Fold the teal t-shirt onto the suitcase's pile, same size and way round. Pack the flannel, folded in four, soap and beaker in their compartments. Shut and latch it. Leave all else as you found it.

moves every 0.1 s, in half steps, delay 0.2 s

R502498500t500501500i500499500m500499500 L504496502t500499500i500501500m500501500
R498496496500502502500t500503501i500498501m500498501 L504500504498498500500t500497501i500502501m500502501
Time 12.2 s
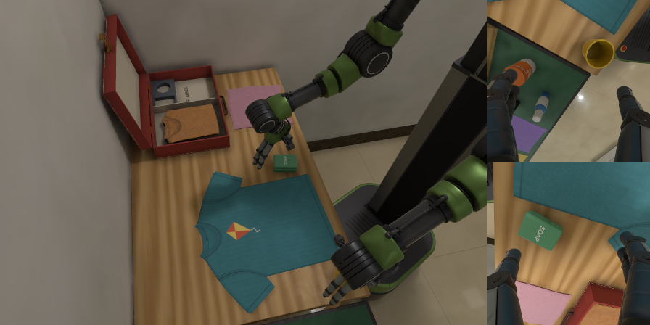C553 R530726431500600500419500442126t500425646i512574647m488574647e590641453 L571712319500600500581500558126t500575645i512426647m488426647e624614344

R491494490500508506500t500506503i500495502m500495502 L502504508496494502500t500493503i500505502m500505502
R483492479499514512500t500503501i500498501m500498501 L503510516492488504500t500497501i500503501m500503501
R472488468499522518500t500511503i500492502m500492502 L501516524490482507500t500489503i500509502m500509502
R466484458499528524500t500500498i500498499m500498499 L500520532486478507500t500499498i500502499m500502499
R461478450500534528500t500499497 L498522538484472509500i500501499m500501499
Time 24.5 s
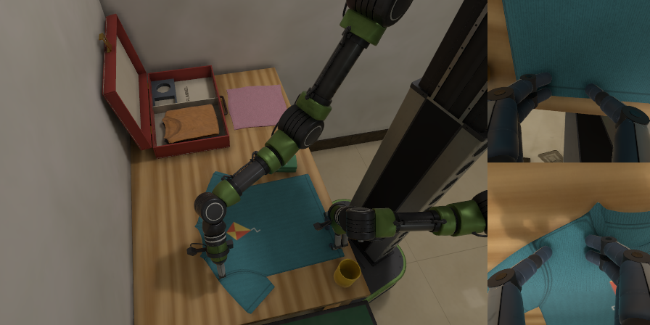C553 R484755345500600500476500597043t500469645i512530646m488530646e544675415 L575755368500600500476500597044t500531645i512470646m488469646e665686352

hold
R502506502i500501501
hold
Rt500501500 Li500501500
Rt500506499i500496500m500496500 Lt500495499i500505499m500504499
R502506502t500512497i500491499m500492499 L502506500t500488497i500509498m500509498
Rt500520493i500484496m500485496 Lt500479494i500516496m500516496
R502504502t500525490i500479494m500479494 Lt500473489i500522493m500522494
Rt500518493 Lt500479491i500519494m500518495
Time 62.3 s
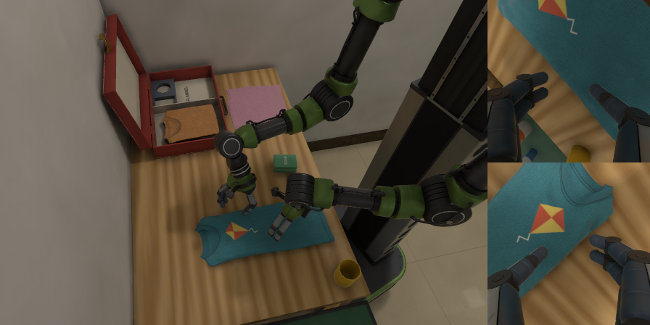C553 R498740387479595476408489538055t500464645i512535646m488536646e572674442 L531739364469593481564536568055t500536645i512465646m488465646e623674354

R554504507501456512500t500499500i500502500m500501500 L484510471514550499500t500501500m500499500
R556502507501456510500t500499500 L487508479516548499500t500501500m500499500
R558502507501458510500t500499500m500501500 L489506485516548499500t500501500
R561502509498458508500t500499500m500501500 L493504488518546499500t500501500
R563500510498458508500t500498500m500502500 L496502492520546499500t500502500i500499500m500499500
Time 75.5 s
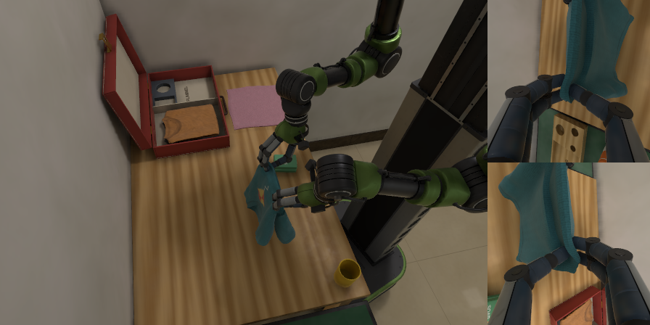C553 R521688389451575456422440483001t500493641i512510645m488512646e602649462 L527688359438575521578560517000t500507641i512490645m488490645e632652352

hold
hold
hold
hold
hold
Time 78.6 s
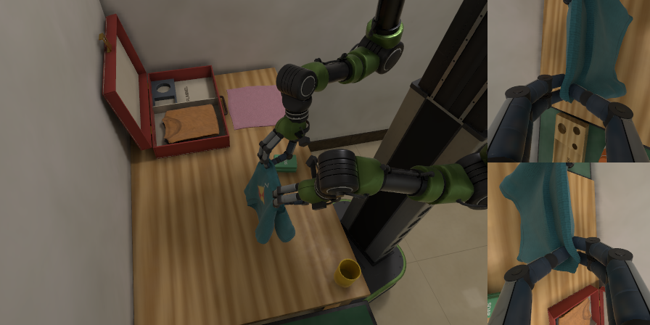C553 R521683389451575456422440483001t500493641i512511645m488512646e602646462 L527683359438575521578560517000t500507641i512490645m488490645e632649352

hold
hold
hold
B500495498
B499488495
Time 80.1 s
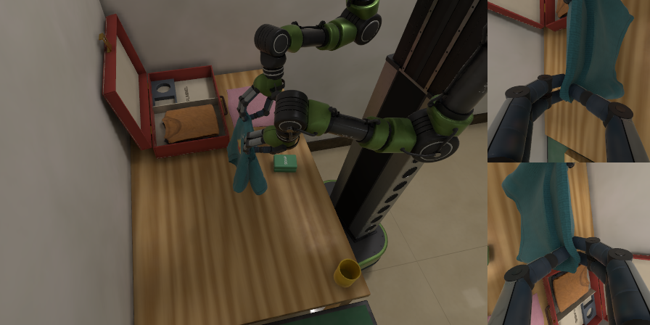C553 R504683440446575463421439492001t500493641i512511645m488512646e593644504 L506683409440575527579560507000t500507641i512490645m488490645e610647390

B493432472
B493433472
Lm500520490 B493435473
B494438474
B495442476
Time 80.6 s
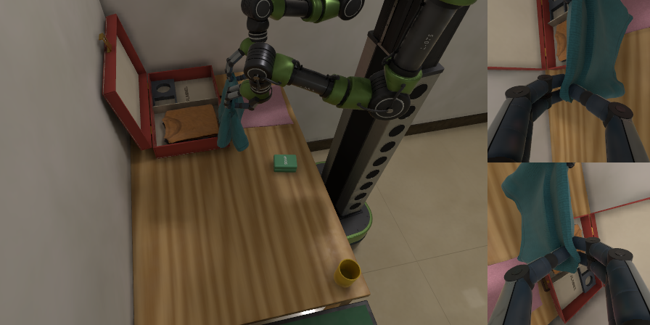C553 R494683486443575468420440501001t500493641i512511645m488512646e589644539 L493683455443576533580560499000t500507641i512490645m488490645e595647424

B495448478
B495454481
B496461484
Rt500520489 B498468487
B498477490
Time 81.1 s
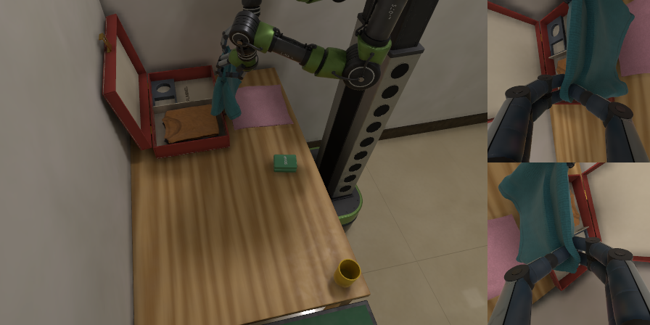C553 R489683517441575472421440506001t500493640i512511645m488513646e589644561 L487683486446576537580560494000t500507641i512490645m488490645e587647446

B499485494
Rm500477489
hold
hold
B500499500
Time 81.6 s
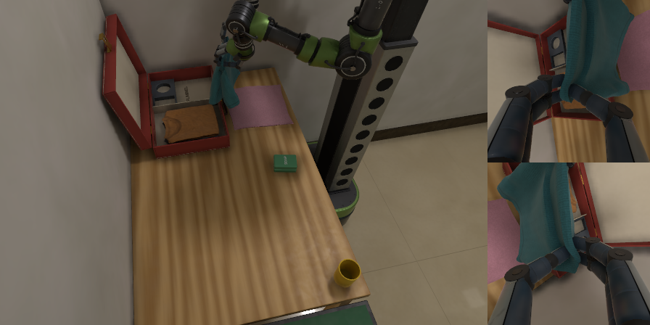C553 R488683529440575473421440508001t500494641i512511645m488513646e588644573 L485683498447576538579560492000t500507641i512490645m488490645e583647458

hold
hold
hold
hold
hold
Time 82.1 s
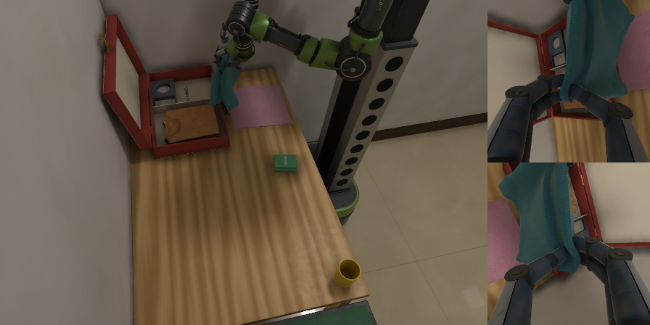C553 R488683529440575474421440508001t500493641i512511645m488513646e589644573 L485683498447575538579560492000t500507641i512490645m488490645e583647458

hold
hold
hold
hold
hold
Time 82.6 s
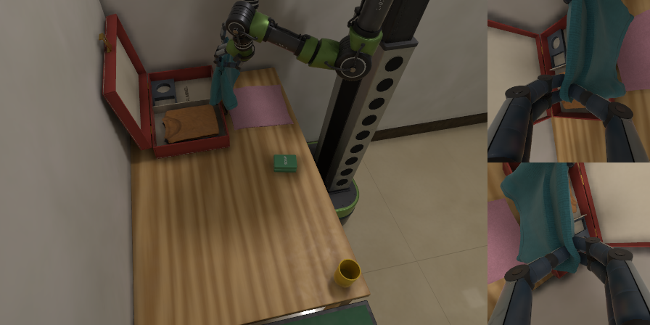C553 R488683528440575474421440508001t500493641i512511645m488513646e588644573 L485683497447575538579560492000t500507641i512490645m488490645e583647458

hold
hold
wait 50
R496498494500498500500 L500498494500498500500
R489498489500496502500 L495498488500496502500
R477498479500494502500 L489496481500494502500
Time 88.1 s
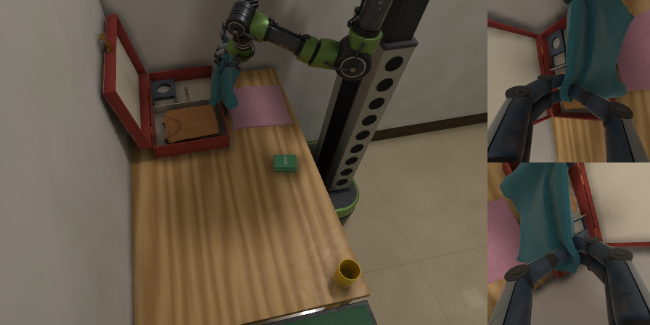C553 R488683528440575474421440508001t500493641i512511645m488513646e588644572 L485683497447575538579560492000t500507641i512490645m488490645e583647458

R468496474500490502500 L483496475500490502500
R458496466500488502500 L476496467500488502500
R452496463500486502500 L472496464500486504500
R446496461500486504500 L468498460498486504500
R446496461500486504500 L468498462498486504500
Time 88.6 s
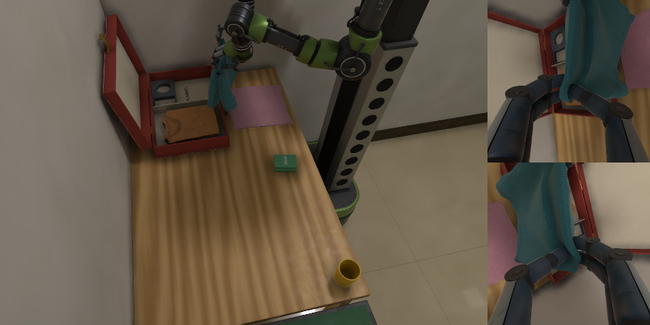C553 R483682524440575470421439504001t500493641i512511645m488513646e580646570 L482682493444575536579561496000t500507641i512490645m488490645e582647458

R444496463498486504500 L464498462498484504500
R444496463498486504500 L462496464500484504500
R444498465498484504500 L460496464500484504500
R444498465500484504500 L460496464500484504500
R442498467500484504500 L458498466500484504500
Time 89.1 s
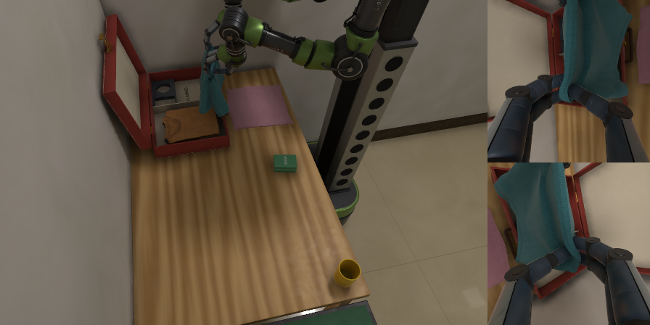C553 R473682517442573465422437497001t500493641i512511645m488513646e571647567 L475682487439574530578563503000t500507641i512490645m488490645e579647458

R442498467500486504500 L456498466500484504500
R442498469500486502500 L454498469500486504500
R440498469500486502500 L454500471498486504500
R440498471500486504500 L450498471498488504500
R438498471 L448498473498490504500
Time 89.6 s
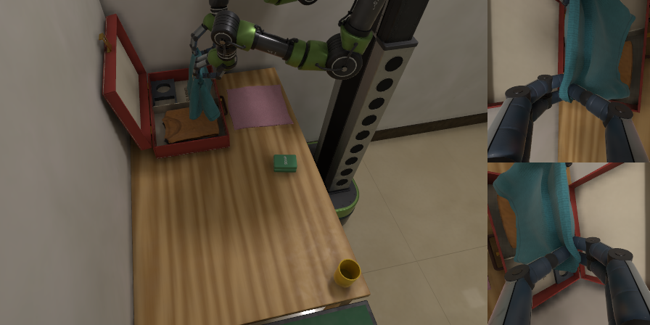C553 R461682510444572459424435489001t500493641i512511645m488512646e556647561 L466682479435572523575565511000t500507641i512490645m488490645e573646458

R436500472500494504500 L442500473500492504500
R432500472498496504500 L438500471500496504500
R430502472498498504500 L432504470500498504500
R428504472498500506500 L430504470498500504500
R430506474 L430506472498500504500
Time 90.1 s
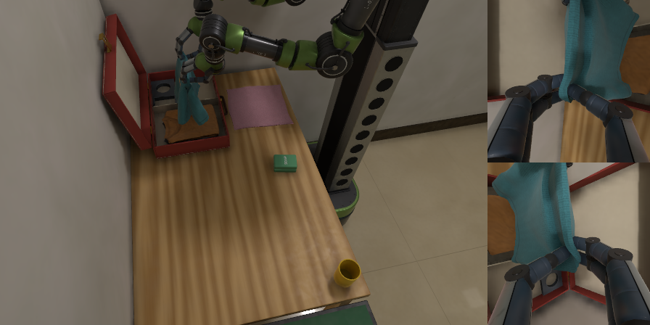C553 R449682505445571456426434485001t500493641i512511645m488512646e547645557 L456682475432571519573566515000t500507641i512490645m488490645e566645457

R435508476500500506500 L432508474498500504500
R443510479 L441510477498500506500
R451512483500500504500 L449514483
R461520488 L461522488
R469530492 L469530492
